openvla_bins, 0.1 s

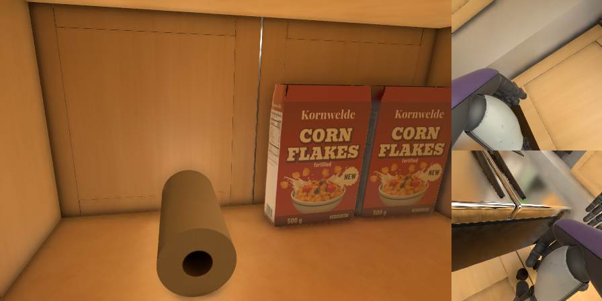R 29 67 700, 19 28 -94, 79 53 31, 20, tips 29 49 196, 29 115 198, 11 76 130, -17 70 116, -37 69 104. L 257 33 892, -27 20 -94, -96 -15 24, 168, tips 26 18 216, 37 -182 218, 7 -183 219, -22 -184 213, -49 -181 180. Camera 310, 2 -96 -27

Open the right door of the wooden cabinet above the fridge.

129 129 123 128 128 128 30 128 128 128 128 128 128 128 128 128 128 128 128 128 128 128 128 128 128 128 128 128 255 128 128 128 128 128 128 128 128 128 128 128 128 128 128 128
